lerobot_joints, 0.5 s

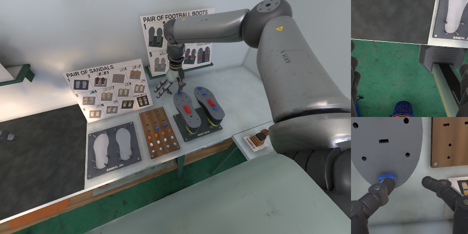R joints 108 26 -122 74 -70 23 48, 640 -220 165, 0 3 -100, 1 100 3, 34, tips 0 -28 147, 23 102 129, 0 23 146, -23 103 129. L joints -15 133 16 109 -70 37 -142, 456 425 331, 0 0 -100, 0 -100 0, 126, tips 0 76 145, 23 -74 147, 0 -74 147, -23 -74 147. Torso joints 760. Base. Head -21 53. Camera 126 -26 660, 56 -22 -80, -36 -93 0
{"right_j1.pos": 108.2, "right_j2.pos": 25.6, "right_j3.pos": -121.7, "right_j4.pos": 73.7, "right_j5.pos": -70.0, "right_j6.pos": 22.9, "right_j7.pos": 48.3, "right_grip.pos": 27, "right_thumb_x.pos": 0.0, "right_thumb_y.pos": -27.9, "right_thumb_z.pos": 146.6, "right_index_x.pos": 23.0, "right_index_y.pos": 102.5, "right_index_z.pos": 129.0, "right_middle_x.pos": 0.0, "right_middle_y.pos": 23.5, "right_middle_z.pos": 146.4, "right_ring_x.pos": -23.0, "right_ring_y.pos": 103.0, "right_ring_z.pos": 128.6, "left_j1.pos": -15.0, "left_j2.pos": 133.1, "left_j3.pos": 16.0, "left_j4.pos": 109.1, "left_j5.pos": -70.4, "left_j6.pos": 37.3, "left_j7.pos": -142.3, "left_grip.pos": 100, "left_thumb_x.pos": 0.0, "left_thumb_y.pos": 75.7, "left_thumb_z.pos": 144.9, "left_index_x.pos": 23.0, "left_index_y.pos": -74.1, "left_index_z.pos": 146.5, "left_middle_x.pos": 0.0, "left_middle_y.pos": -74.1, "left_middle_z.pos": 146.5, "left_ring_x.pos": -23.0, "left_ring_y.pos": -74.1, "left_ring_z.pos": 146.5, "t1.pos": 760.1, "forward.pos": 0.0, "left.pos": 0.0, "turn_left.pos": 0.0, "pan.pos": -21.0, "tilt.pos": 53.0}

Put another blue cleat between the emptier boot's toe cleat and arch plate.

{"right_j1.pos": 109.6, "right_j2.pos": 23.9, "right_j3.pos": -115.3, "right_j4.pos": 88.7, "right_j5.pos": -70.9, "right_j6.pos": 18.7, "right_j7.pos": 64.7, "right_grip.pos": 25, "right_thumb_x.pos": 0.0, "right_thumb_y.pos": -25.9, "right_thumb_z.pos": 145.6, "right_index_x.pos": 23.0, "right_index_y.pos": 102.6, "right_index_z.pos": 128.9, "right_middle_x.pos": 0.0, "right_middle_y.pos": 23.3, "right_middle_z.pos": 146.2, "right_ring_x.pos": -23.0, "right_ring_y.pos": 103.5, "right_ring_z.pos": 128.0, "left_j1.pos": -14.9, "left_j2.pos": 133.0, "left_j3.pos": 16.0, "left_j4.pos": 109.2, "left_j5.pos": -70.4, "left_j6.pos": 37.2, "left_j7.pos": -142.2, "left_grip.pos": 100, "left_thumb_x.pos": 0.0, "left_thumb_y.pos": 75.7, "left_thumb_z.pos": 144.9, "left_index_x.pos": 23.0, "left_index_y.pos": -74.1, "left_index_z.pos": 146.5, "left_middle_x.pos": 0.0, "left_middle_y.pos": -74.1, "left_middle_z.pos": 146.5, "left_ring_x.pos": -23.0, "left_ring_y.pos": -74.1, "left_ring_z.pos": 146.5, "t1.pos": 760.9, "forward.pos": 0.2, "left.pos": 0.0, "turn_left.pos": 0.0, "pan.pos": -21.0, "tilt.pos": 53.0}
